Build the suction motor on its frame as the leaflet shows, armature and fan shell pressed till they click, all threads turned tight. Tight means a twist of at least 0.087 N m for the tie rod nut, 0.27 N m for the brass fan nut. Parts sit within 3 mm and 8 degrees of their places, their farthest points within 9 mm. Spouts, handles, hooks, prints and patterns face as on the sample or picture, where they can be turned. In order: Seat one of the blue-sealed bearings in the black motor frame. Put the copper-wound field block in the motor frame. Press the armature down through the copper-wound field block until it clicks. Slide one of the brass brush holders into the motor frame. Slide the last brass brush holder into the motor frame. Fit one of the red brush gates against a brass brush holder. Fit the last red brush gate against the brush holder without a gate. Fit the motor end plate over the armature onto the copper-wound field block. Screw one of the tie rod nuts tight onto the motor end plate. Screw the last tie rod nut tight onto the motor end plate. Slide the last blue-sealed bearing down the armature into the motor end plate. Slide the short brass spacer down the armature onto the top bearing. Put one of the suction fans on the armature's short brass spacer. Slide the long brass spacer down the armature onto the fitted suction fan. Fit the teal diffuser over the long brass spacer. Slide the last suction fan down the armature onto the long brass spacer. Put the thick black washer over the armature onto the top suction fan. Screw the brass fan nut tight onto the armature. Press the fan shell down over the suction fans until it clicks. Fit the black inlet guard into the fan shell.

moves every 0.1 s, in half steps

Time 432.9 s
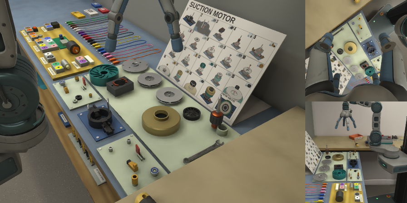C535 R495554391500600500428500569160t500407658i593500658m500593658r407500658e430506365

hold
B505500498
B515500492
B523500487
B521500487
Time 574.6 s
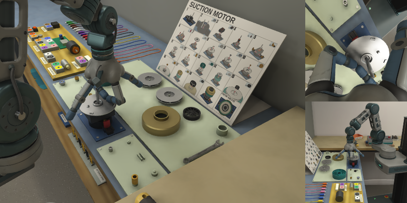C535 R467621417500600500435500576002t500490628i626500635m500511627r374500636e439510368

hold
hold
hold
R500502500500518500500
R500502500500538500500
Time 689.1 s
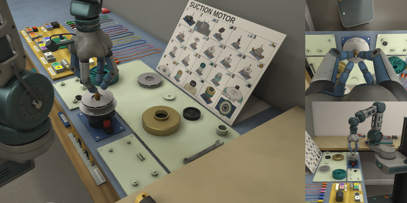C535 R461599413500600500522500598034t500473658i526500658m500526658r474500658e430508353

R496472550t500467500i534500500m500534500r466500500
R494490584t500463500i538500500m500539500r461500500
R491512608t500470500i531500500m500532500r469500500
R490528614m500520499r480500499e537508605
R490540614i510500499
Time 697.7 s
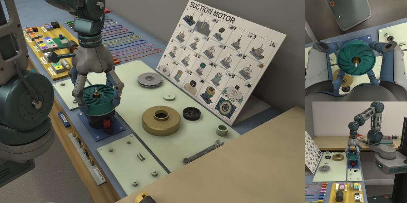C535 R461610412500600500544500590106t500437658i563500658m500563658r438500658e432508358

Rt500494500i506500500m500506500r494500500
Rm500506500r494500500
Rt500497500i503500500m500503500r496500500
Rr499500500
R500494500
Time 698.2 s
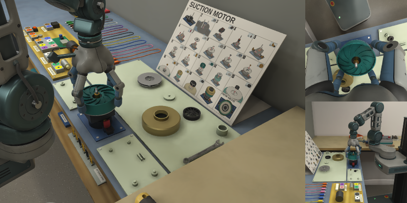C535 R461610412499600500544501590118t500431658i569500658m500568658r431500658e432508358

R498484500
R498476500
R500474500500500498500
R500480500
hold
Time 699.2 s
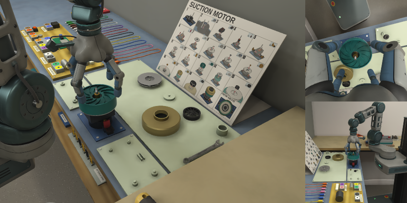C535 R461603413500600500544500590115t500433658i567500658m500567658r433500658e431508355

R532458547500498500500t500505500i496500500m500496500r504500500
R533470549500498500500i496500500m500496500r504500500e525500539
R527484542500498500500t500501500i498500500m500498500r502500500
R519494528t500505500i492500500m500492500r508500500
R517500526t500502500i497500500m500497500r503500500
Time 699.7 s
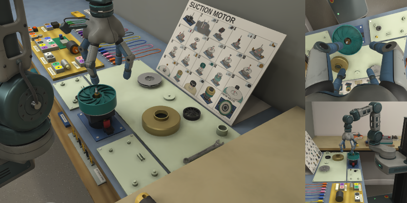C535 R468595424500600500542500591103t500439658i562500658m500561658r439500658e436508364

R524510535500498500500t500507499i491500499m500491499r509500499
R533520551500496500500t500498500i502500500m500502500r498500500
R546532570500496500500
R552540581502496498500i504500500
R555542584502496498500m500502500
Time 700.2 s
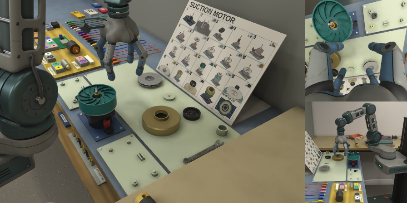C535 R478601439499600500539501592101t500440658i560500658m500560658r440500658e444511381

R557542586500494498500
R558544589
R557544586502496498500
R552540579502496498500
R547536570502496498500e536550564
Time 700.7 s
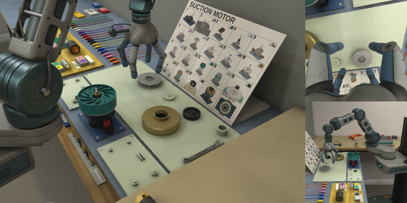C535 R491611459499600500536501593102t500440658i560500657m500560658r440500658e456522405

R536526556
R524518535502498498500
R511508516
hold
R500498500
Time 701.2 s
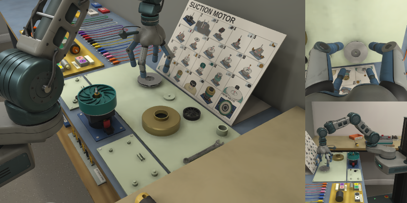C535 R498616470499600500534500594102t500440658i560500657m500560658r440500658e461528413

hold
hold
hold
R500512500
R500524500498500500500
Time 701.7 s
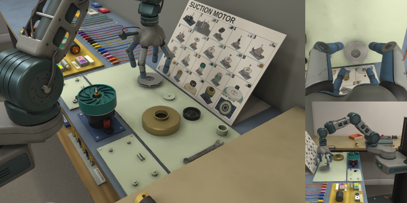C535 R498618470500600500534500594102t500440658i560500657m500560658r440500658e461528413

R502532498
R502530498
R500524498
R500518500
R500516500
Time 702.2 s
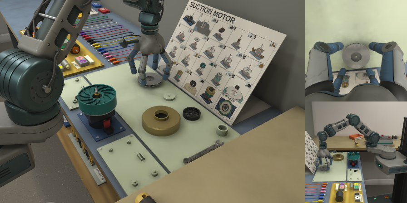C535 R498624470500600500534500594102t500440658i560500657m500560658r440500658e462531415

R500516500
R500510500
hold
R500500500
hold
Rt500505500i495500500m500495500r505500500
hold
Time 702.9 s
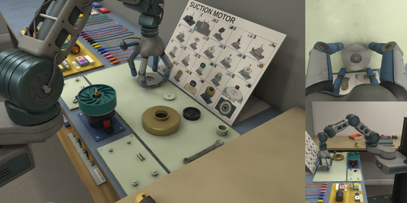C535 R499626470500600500534500594098t500442658i559500657m500559658r441500658e462531415

Rt500505500i495500500
Rt500505500i495500500m500495500r505500500
Rt500505500i495500500m500495500r505500500
Rt500505500i495500500m500495500r505500500
Rt500505500i495500500m500495500r505500500
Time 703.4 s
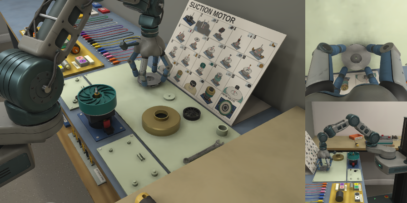C535 R499626470500600500534500594083t500449658i552500657m500552658r448500658e462531415

Rt500505500i495500500m500495500r505500500
Rt500505500i495500500m500495500r506500500
Rt500499500i495500500m500500499r501500500
Rt500498500i495500500m500501500
Ri495500500
Ri495500500m500501500
Ri495500500
Ri495500500
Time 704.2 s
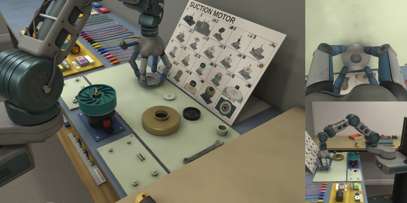C535 R498626470500600500534500594081t500451658i542500658m500551658r450500658e462531415

Ri495500500
Ri495500500
Rt500503499i496500499m500496499r505500499
Rt500507498i490500497m500489498r512500497
Rt500511498i484500495m500484497r518500496
Rt500509498i484500495m500486497
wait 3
R500486498
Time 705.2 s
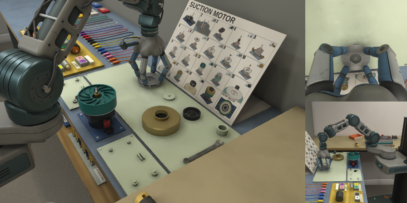C535 R498626470500600500534500594068t500457656i541500657m500544656r454500657e462531415

R499470496
R493458484
R481456472
R465454448
R454454430
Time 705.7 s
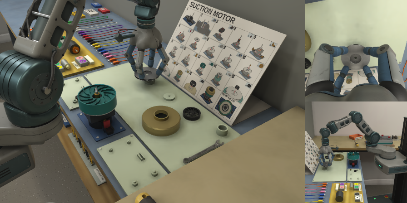C535 R496617465500600500534500594068t500457656i541500657m500544656r454500657e458524407

R447454418
R445454416
R443454416
R443454416
R443454416
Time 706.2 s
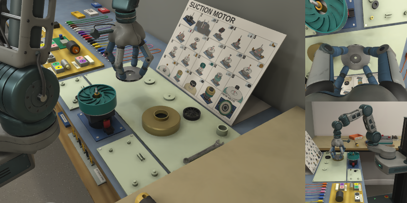C535 R480604442501600500534499594068t500457656i541500657m500544656r454500657e446512384

R443454416
R441456413
R443462414
R445476418
R451490427
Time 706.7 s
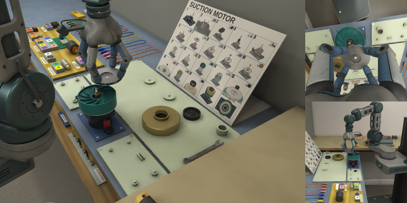C535 R467594421501600501534499594068t500457656i541500657m500544656r454500657e432507358

R467506451
R483518474
R493516493
hold
R500500500
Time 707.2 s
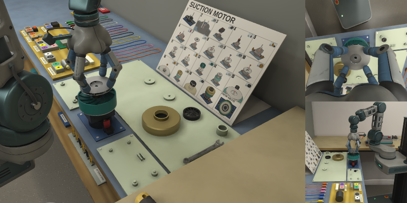C535 R460597412500600500534500594068t500457656i541500657m500544656r454500657e429508352

hold
hold
R498500502
R495504503
R498508502
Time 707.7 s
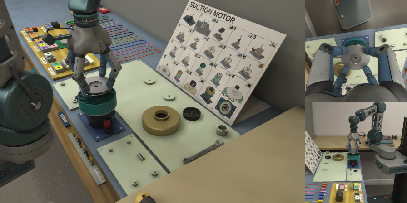C535 R460597413500600500534500594068t500457656i541500657m500544656r454500657e430508352

R500510500
R500510500
R500510500
R500510500
R500510500
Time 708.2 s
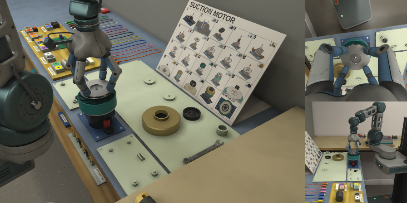C535 R460600413500600500534500594068t500457656i541500657m500544656r454500657e430508353

R500510500
R500512500
R500512500
R500510500
hold
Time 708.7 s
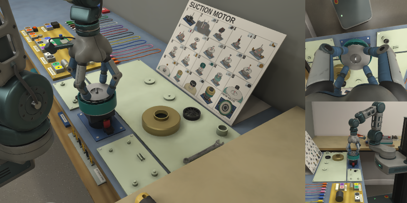C535 R460603413500600500534500594068t500457656i541500657m500544656r454500657e431508354

R500502500
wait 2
Rt500504499i486500496m500491498r512500497
Rt500499500i496500498m500498500r505500499
Rt500493501i507500500m500506501r496500500
Rt500491501i511500500m500509501r493500500
Ri513500501m500509501r492500501
Ri512500501m500507501r493500501
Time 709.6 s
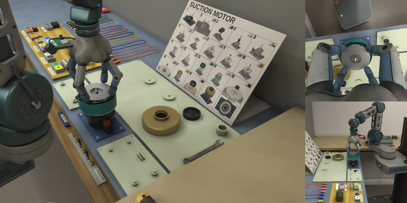C535 R460603413500600500534500594084t500448657i551500658m500551657r448500657e431508354

Ri505500500m500502500r497500500
Ri500500499r499500500
R500496500i498500500r501500500
R500488500
R500482500
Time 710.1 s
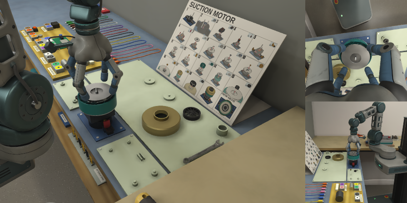C535 R460601413500600500534500594086t500448657i553500658m500552657r447500657e430508354

R500482500
R500488500
R500494500
hold
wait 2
Rt500498501i504500501m500502501r496500501
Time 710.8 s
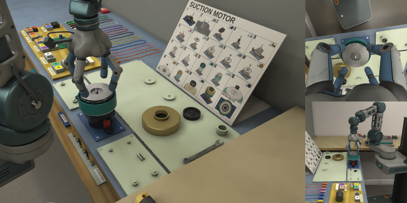C535 R460599413500600500534500594086t500448657i553500658m500552657r447500657e430508353

Rt500488503i517500501m500512503r481500502
Rt500477503i542500498m500527503r457500498
Rt500469501i563500483m500534500r438500483
Rt500472498i548500485m500531497r454500485
Rt500481497i529500485r471500486
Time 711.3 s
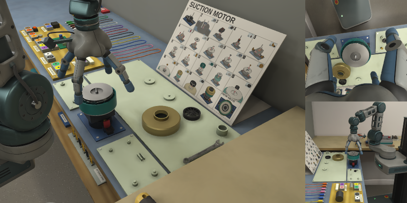C535 R460599413500600500534500594157t500412659i612500647m500588659r389500647e430508353

Ri512500491m500509498r488500492
Ri509500492r491500493
Ri506500495r494500494
R497496504500494500500t500511500i505500496m500488500
R489488512500486500500
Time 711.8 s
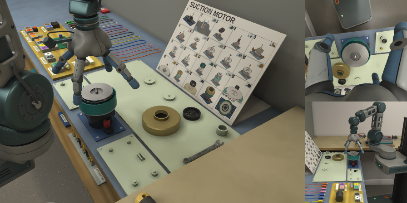C535 R460599413500600500531500595156t500413658i623500638m500588658r377500639e430508353

R478486528500470500500t500510499m500489499
R465492546500448500500t500510499m500490499
R456500559500432500500t500511500m500489500r499500500
R451500566500426500500t500512500m500488500
R451500566500424500500t500512500m500488500
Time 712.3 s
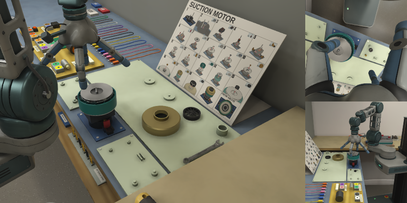C535 R449597427500600500478501598122t500430658i624500637m500571658r375500638e433508360

R449502565502424500500t500511500m500488500
R451506562502428500500t500512500m500488500
R457514555500436500500t500512500m500488500
R470518541500452500500t500512500m500488500
R481518525500472500500t500512499m500488500
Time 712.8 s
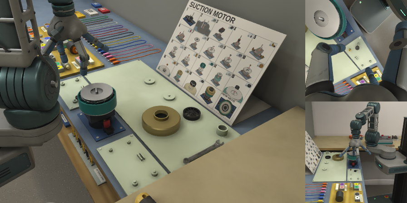C535 R439600440500600500431501572090t500447658i624500637m500556658r376500638e434508373

R492522511502486500500t500512489m500488496
R497534506502494500500t500512481m500488487
R500550502t500513473m500489480
R500562500500500500500t500511480m500487474
R500560500t500511488m500489480e504510529
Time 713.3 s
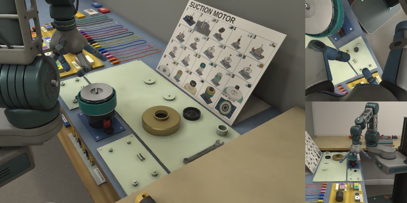C535 R438612442500600500426500567048t500468630i624500638m500535635r376500638e434508380

R500548500t500510496m500489488e504510523
R500532498t500506499m500491495e501506515
Rt500504500e501502506
Rt500501500m500497499
Rt500502499i498500502m500498499r501500501
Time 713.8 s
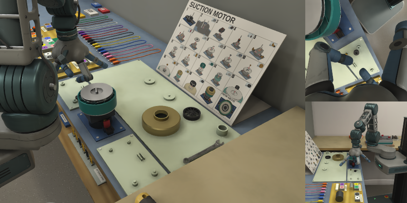C535 R438618442500600500426500567029t500477628i624500638m500525627r376500638e435510384

Rt500501500i500500501m500499500r501500500
R500510500t500502499i498500502m500497499r501500501
R500524500t500503498i493500506m500495497r505500504
R500540500t500499500i500500499m500499500r499500499
R500552500t500499501i502500498m500500501
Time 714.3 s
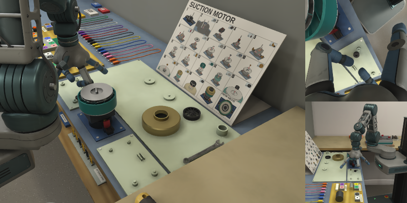C535 R438624442500600500426500567024t500479626i621500641m500521626r378500640e435511387

R500556500
R500552500
R500542500
R500530498
R500518500
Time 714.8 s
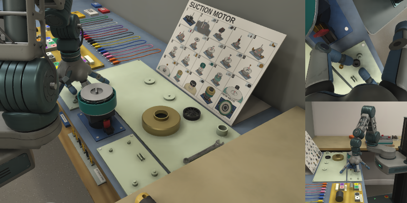C535 R438635442500600500426500567025t500478627i624500638m500522627r376500637e435514396

R500508500r501500501
hold
hold
hold
Rt500505500m500495500r501500501
hold
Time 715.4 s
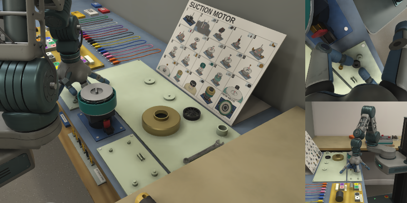C535 R438636442501600501426500567024t500479628i624500638m500522627r375500637e435514396

Rt500505500
Rt500505500m500495500
Rt500505500m500495500
Rt500505500m500495500
Rt500501499m500499499
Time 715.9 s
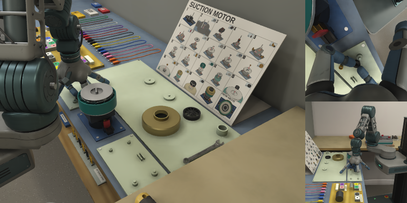C535 R438635442501600501426500567012t500485629i624500638m500516629r375500637e435514396

Rt500502496i496500504m500496495r505500504
Rt500504495i493500506m500493493r507500506
hold
Ri493500505
Ri493500505r507500506
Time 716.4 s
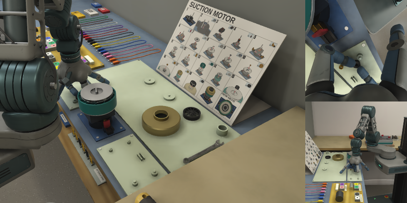C535 R438636442501600501426500568013t500485627i616500644m500516628r377500639e435514396

Ri493500505
Ri493500505
Ri493500505
R498492498i493500504
R498476498i493500504
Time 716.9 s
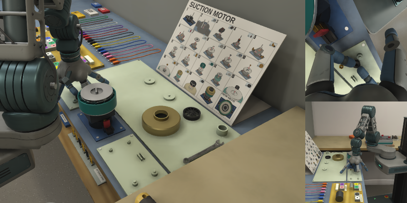C535 R438634442501600501426500567013t500485627i606500651m500516628r380500642e435514396

R498460500i492500504r507500505
R500450500i492500504r507500505
R502446500r507500505
R502446498r507500505
R503450494t500504497r507500505
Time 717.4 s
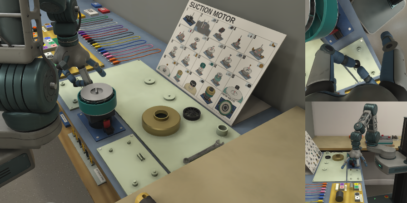C535 R438621442500600501426500567013t500485627i598500656m500516628r390500649e435510387

R506456489m500493493r507500504
R511464488r507500504
R513472486r508500504
R519474475r507500504
R533466455
